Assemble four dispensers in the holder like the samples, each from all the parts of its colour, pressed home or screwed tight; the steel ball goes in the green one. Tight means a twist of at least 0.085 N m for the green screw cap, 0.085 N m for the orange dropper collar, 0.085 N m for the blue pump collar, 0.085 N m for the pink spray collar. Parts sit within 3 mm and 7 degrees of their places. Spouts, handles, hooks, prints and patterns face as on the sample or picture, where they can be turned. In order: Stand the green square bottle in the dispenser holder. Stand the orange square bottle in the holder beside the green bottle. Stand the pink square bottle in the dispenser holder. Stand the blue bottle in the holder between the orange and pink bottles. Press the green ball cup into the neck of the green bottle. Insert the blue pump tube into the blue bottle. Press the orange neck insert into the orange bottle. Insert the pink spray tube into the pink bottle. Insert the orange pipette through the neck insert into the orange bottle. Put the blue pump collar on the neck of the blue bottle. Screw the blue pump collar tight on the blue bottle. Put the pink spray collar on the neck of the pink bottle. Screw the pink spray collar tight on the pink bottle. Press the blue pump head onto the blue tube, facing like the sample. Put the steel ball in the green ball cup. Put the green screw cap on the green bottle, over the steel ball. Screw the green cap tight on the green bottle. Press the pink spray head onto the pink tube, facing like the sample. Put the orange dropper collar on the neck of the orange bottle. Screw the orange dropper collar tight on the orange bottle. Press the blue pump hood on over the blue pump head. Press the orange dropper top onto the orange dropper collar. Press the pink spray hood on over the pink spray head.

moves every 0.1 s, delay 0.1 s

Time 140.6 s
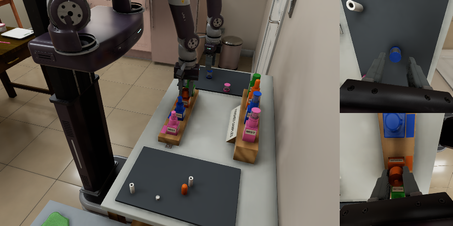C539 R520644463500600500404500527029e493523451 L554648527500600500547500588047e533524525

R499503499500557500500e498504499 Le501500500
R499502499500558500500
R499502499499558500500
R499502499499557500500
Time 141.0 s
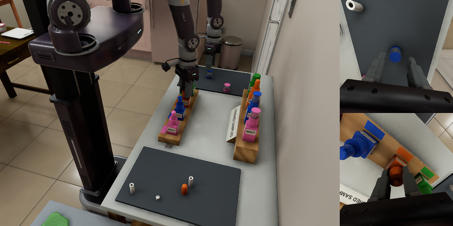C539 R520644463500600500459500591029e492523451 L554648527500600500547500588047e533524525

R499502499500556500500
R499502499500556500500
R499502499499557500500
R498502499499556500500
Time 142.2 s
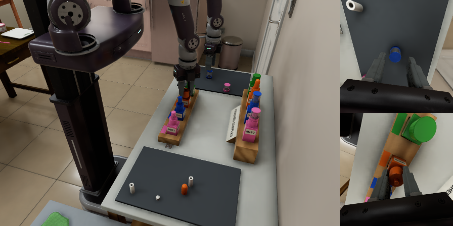C539 R520644463500600500595500530029e493523451 L554648527500600500547500588047e533524525

hold
hold
R499498500500497499500
R499498500500487499500
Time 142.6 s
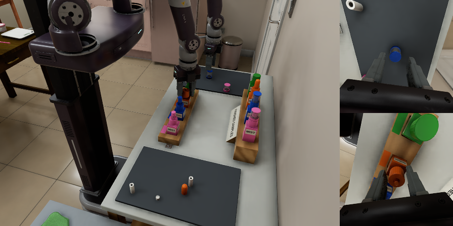C539 R520645463499600500595501530042e493524451 L554648527500600500547500588047e533523525

R498499499500474500500
R498500499500459500500
R499499499500448500500
R499499499500445500500
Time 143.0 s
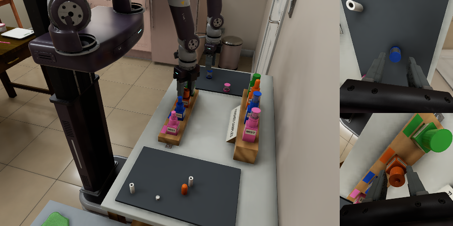C539 R520645463500600500576500565042e493524451 L554648527500600500547500588047e533523525

R499499499500444500500
R498499499500444501500
R498499499500444501500
R499500499500444500500
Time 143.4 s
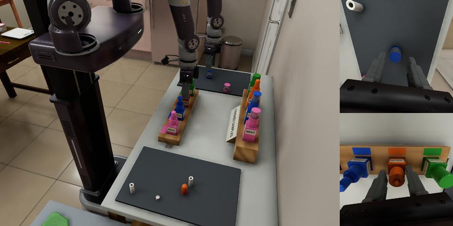C539 R520644463500600500501500600042e493523451 L554648527500600500547500588047e533523525

R499499499501444500500
R499499500501443500500
R499499500500443500500
R499499499500443500500
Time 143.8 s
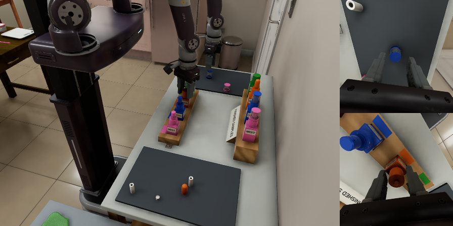C539 R520644463500600500425500566042e493523451 L554648527500600500547500588047e533523525

R499499499500444500500
R500499500500444500500e497502499 Le501501500
R499499500501444500500
R498500499501444500500
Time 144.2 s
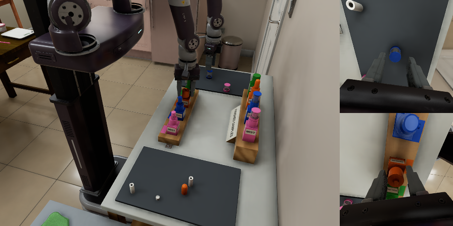C539 R520644463500600499401500484042e492524451 L554648527500600500547500588047e533523525

R499499499500444500500
R499499500500444500500
R499499500501447500500
R499500499501457500500
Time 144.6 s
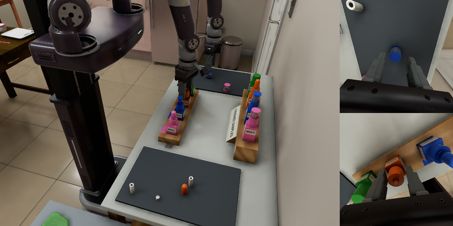C539 R520644463500600500449500414042e492524451 L554648527500600500547500588047e533523525

R499500499500469500500
R499499499500484499500
R498499499500495499500
hold
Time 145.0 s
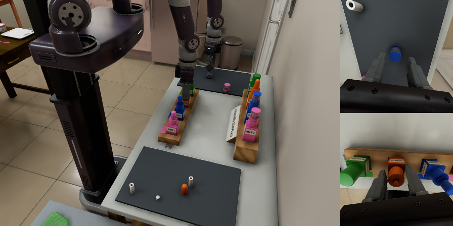C539 R520644463500600500494500400042e492524451 L554648527500600500547500588047e533523525

R499499500
hold
hold
hold
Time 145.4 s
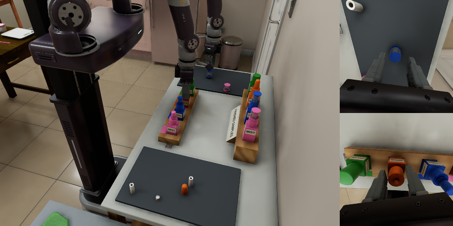C539 R520644463501600500495500400042e492523451 L554648527500600500547500588047e533523525

R499499500
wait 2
R499500499500500500480
hold
R499499499
hold
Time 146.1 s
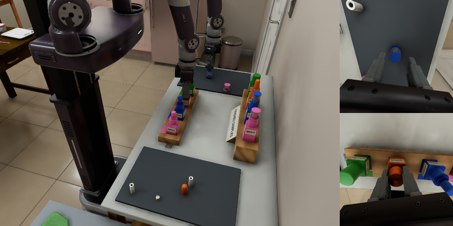C539 R520644463500600500495500400029e492524451 L554648527500600500547500588047e533523525

R499499499500500500491
R499499499500508500500
R499499499500519500500
R499499499500534500500
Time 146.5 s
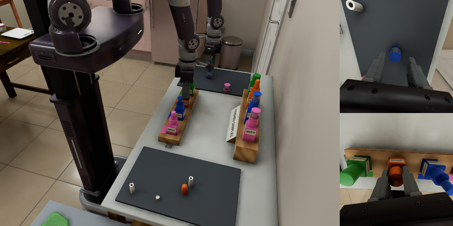C539 R520644463500600500490500401029e493524451 L554648527500600500547500588047e533523525

R499500499500547500500
R499500499499554500500
R499500499499556500500
R498500499499556500500
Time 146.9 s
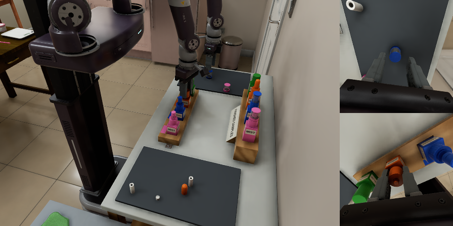C539 R520644463500600500431500428029e493524451 L554648527500600500547500588047e533523525

R498500499500557499500
R498500499500556500500
R499500499500556501500
R499500499499556500500
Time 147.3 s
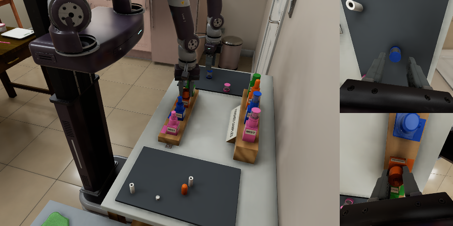C539 R520645463501600500400501506029e493524451 L554648527500600500547500588047e533523525

R499500500499557500500
R498500500500557500500
R498500499500557500500
R499500499500556500500
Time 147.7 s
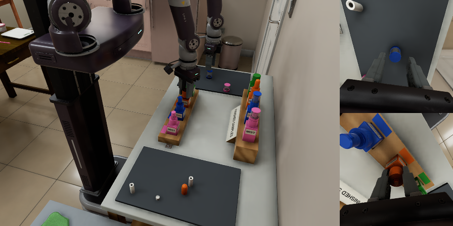C539 R520645463500600499440500580029e493524451 L554648527500600500547500588047e533523525

R499500499500557500500
R499500499500556500500
R499500499500557500500
R499500499500557499500
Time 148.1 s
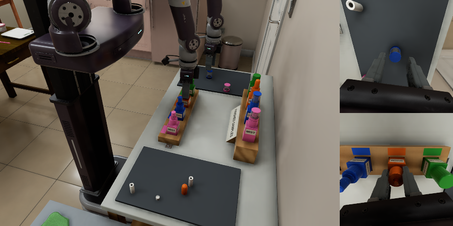C539 R520645463499600500522500598029e493524451 L554648527500600500547500588047e533523525

R499500499500555499500
R499500500500549500500
R499500500500538500500
R499500499500523500500
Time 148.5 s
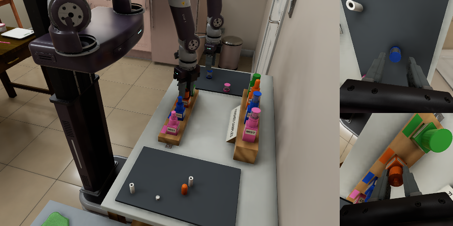C539 R520645463499600500587501550029e493524451 L554648527500600500547500588047e533523525

R499500499500509500500
hold
hold
R499500499500500499513
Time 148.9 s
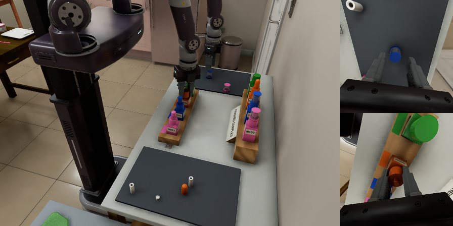C539 R520645463499600500595501531029e493524451 L554648527500600500547500588047e533523525

hold
hold
R500499500500500500500
R499499500500497500500
